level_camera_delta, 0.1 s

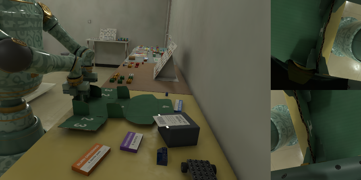R -250 378 807, 5 99 12, 100 -4 -9, 3. L -242 364 908, 2 99 -16, -99 4 9, 3. Base. Camera 1176, 2 33 94, 100 -5 0

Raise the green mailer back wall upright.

R500500500500500500498 L500488500500500500540 B500500500
